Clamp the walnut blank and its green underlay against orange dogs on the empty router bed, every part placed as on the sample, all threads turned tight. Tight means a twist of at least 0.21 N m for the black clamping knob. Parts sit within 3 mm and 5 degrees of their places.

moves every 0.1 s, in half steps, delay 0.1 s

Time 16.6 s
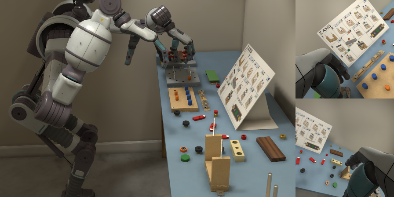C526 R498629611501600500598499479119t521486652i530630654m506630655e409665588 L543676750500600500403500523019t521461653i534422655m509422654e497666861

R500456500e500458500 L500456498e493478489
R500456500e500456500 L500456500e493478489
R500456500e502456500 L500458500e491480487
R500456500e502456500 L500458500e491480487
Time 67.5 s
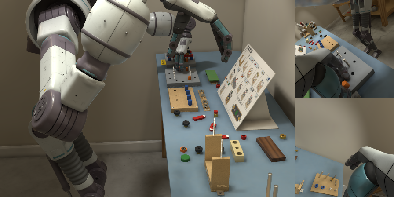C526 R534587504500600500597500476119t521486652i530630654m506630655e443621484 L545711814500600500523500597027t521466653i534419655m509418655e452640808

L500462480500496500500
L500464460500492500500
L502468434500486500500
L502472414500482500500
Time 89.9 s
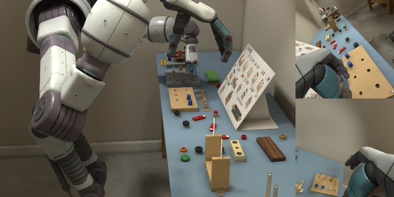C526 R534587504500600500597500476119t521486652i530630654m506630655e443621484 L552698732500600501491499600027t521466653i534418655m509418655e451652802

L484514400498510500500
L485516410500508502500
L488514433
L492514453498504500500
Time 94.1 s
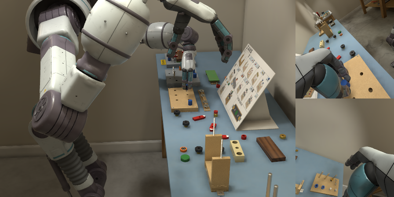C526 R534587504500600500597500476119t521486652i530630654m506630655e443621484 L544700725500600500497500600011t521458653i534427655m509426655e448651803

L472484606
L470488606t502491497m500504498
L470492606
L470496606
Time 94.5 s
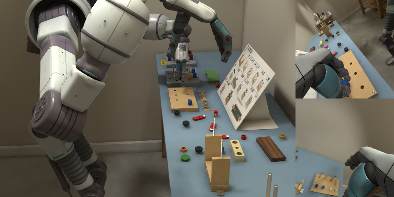C526 R534587504500600500597500476119t521486652i530630654m506630655e443621484 L538697747501600500497500600011t521458653i534428655m509426654e436639812

L470500606t501493499m499503499e457430534
L470506606t501494499i499504499m499502499e461430530
L472510600
L473516590
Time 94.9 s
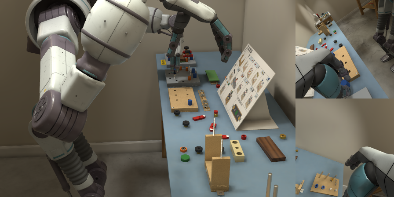C526 R534587504500600500597500476119t521486652i530630654m506630655e443621484 L532697768500600500497500600011t521458653i534428655m509426654e428625818

L481516569
L488516545
L494512522t502493498
hold
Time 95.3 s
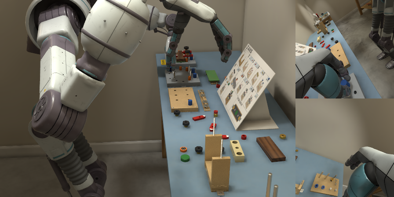C526 R534587504500600500597500476119t521486652i530630654m506630655e443621484 L528700781500600500497500600011t521458653i534427655m508426654e425621820

L500500500i499505498
hold
hold
L498502500
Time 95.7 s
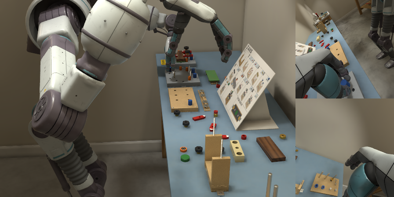C526 R534587504500600500597500476119t521486652i530630654m506630655e443621484 L528701781500600500497500600011t521458653i534428655m508426654e425621820

L498504500t501492498m500503499
L500508500
L500510500
L500512500
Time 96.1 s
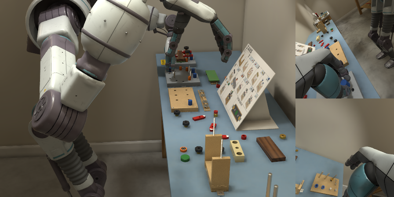C526 R534587504500600500597500476119t521486652i530630654m506630655e443621484 L528702781500600500497500600011t521458653i534428655m508426654e425622819

L500512500
L500512500
L500510500
L500510500
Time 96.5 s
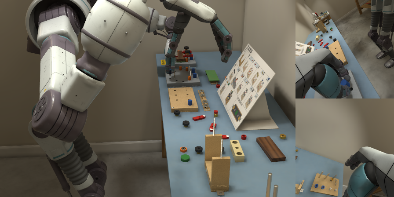C526 R534587504500600500597500476119t521486652i530630654m506630655e443621484 L528704782500600500497500600011t521458653i534428655m508426654e425624819

L500512500
L500512500
L500512500
L500512500
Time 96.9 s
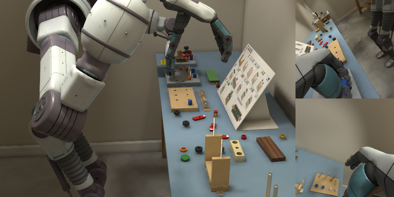C526 R534587504500600500597500476119t521486652i530630654m506630655e443621484 L528707781500600500497500600011t521458653i534428655m508426654e425625818

L500512500
L500512500
L500512500
L498512500
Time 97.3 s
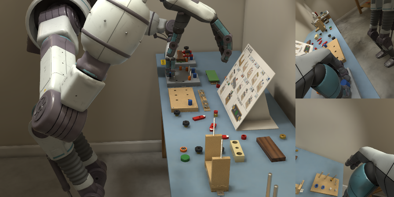C526 R534587504500600500597500476119t521486652i530630654m506630655e443621484 L528709782500600500497500600011t521458653i534428655m508426654e425627818

L498512500
L500510500
L500508500t502493498m500502499
L500504500t502494499
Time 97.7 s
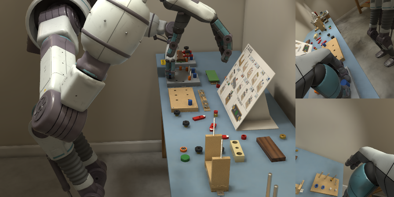C526 R534587504500600500597500476119t521486652i530630654m506630655e443621484 L528711782500600500497500600010t520458653i534428655m508426654e426629817

hold
Lm500502500
hold
Lt502495499i499503499m500501500
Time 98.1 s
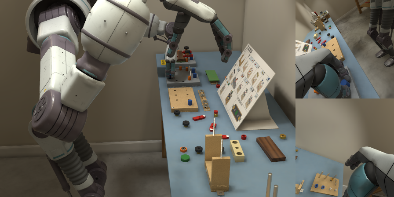C526 R534587504500600500597500476119t521486652i530630654m506630655e443621484 L528712782500600500497500600011t520458654i534428655m508426654e426629817

Lt501498500i500501500
Lt500501500i500499500m500500499
Lm500499500
Lt500501500i500499500m500499500
Lt500501500i500499500m500498500
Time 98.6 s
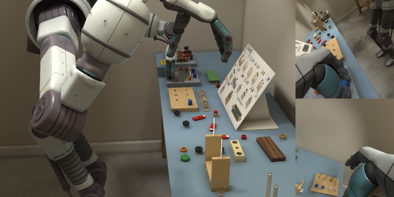C526 R534587504500600500597500476119t521486652i530630654m506630655e443621484 L528712782500600500497500600014t520460654i534426655m508425654e425629817

Lt500503500i500497500m500496500
Lt500506500i500493500m500492500
hold
Lt501503500m500497500
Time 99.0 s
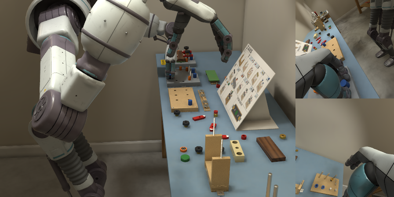C526 R534587504500600500597500476119t521486652i530630654m506630655e443621484 L528712782500600500497500600025t520465654i534420655m508418654e425629817

Lm500501500
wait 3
L500496500
L500480498
L503462494
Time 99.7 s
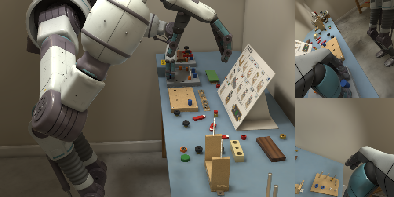C526 R534587504500600500597500476119t521486652i530630654m506630655e443621484 L528711782500600500497500600026t521465654i534419655m508419654e425628818

L506450478
L508450461
L514464441
L517480427e519520492
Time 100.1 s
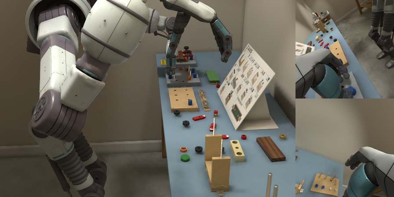C526 R534587504500600500597500476119t521486652i530630654m506630655e443621484 L529701776500600501497500600026t521465654i534419655m508419654e427625818

L521492410
L526492398
L527496388
L527490386
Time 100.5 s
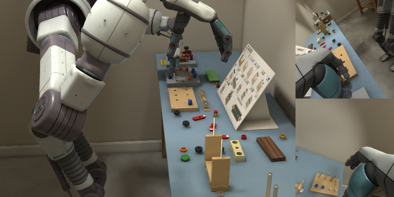C526 R534587504500600500597500476119t521486652i530630654m506630655e443621484 L534700757500600500497500600026t521465654i534419655m508419654e433635814

L527490386
L527492386
L525498386
L525500388
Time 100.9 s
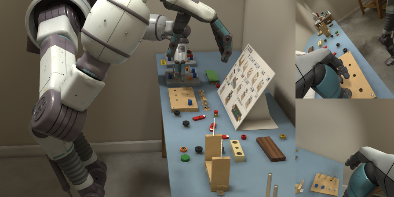C526 R534587504500600500597500476119t521486652i530630654m506630655e443621484 L540698733500600500497500600026t521465654i534419655m508419654e445648806

L525504388
L527506388
L524512392
L523516404
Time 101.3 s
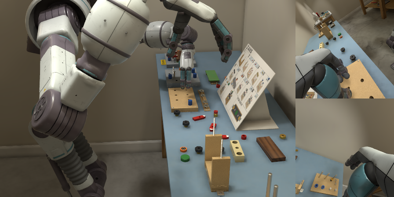C526 R534587504500600500597500476119t521486652i530630654m506630655e443621484 L545699710500600500497500600026t521465654i534419655m508419654e457659794

L517518425
L511516449
L504510474
hold
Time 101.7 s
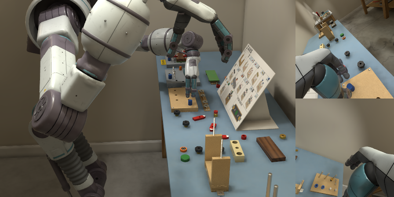C526 R534587504500600500597500476119t521486652i530630654m506630655e443621484 L548702696499600500497500600026t521465654i534419655m508419654e463665787

hold
hold
L500514504
L502526504
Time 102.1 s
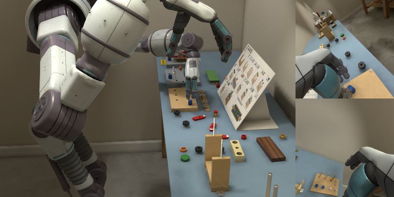C526 R534587504500600500597500476119t521486652i530630654m506630655e443621484 L548702696500600500497500600026t521465654i534419655m508419654e463665787

L500538504
L500538502
L500532500
L500520500
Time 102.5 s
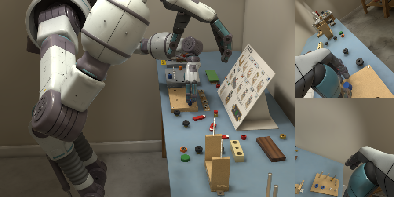C526 R534587504500600500597500476119t521486652i530630654m506630655e443621484 L548710697500600500497500600026t521465654i534419655m508419654e461667786

L500510500
L500506500
hold
L500502500
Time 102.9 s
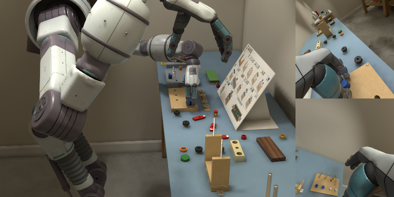C526 R534587504500600500597500476119t521486652i530630654m506630655e443621484 L549712697500600500497500600026t521465654i534419655m508419654e461667785

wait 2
Lt500494499i500504499m501503500
Lt500493499i500506499m501504500
Li500505500m500505500
Lt500496500i500503500m500505500
